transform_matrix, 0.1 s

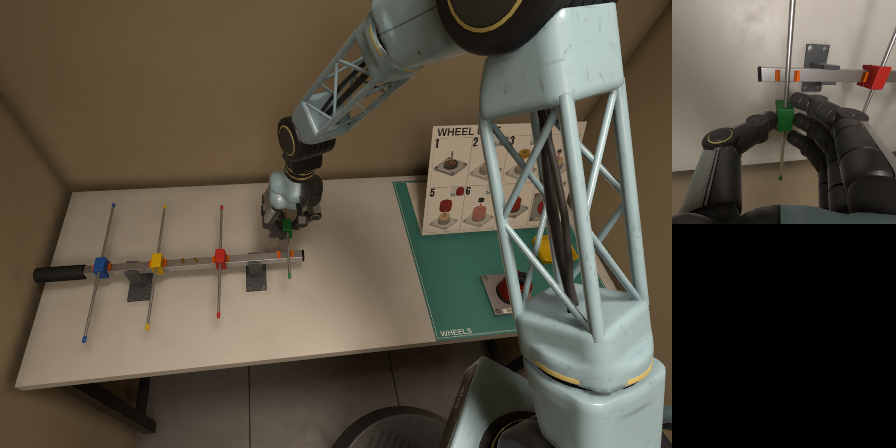R 632 -275 137, 11 7 -99, 80 59 13, 18, tips 0 -20 175, 30 16 177, 0 21 178, -30 16 177. Base. Camera 314 187 929, 23 -53 -81, -87 -49 8
matrix: -0.590 0.800 0.113 0.632 0.807 0.585 0.074 -0.275 -0.007 0.135 -0.991 0.137; gripper: 0.018; thumb: 0.000 -0.020 0.175; index: 0.030 0.016 0.177; middle: 0.000 0.021 0.178; ring: -0.030 0.016 0.177
base: 0.000 0.000 0.000

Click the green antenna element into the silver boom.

matrix: -0.605 0.789 0.107 0.631 0.796 0.600 0.081 -0.273 0.000 0.134 -0.991 0.137; gripper: 0.003; thumb: 0.000 -0.016 0.175; middle: 0.000 0.016 0.177
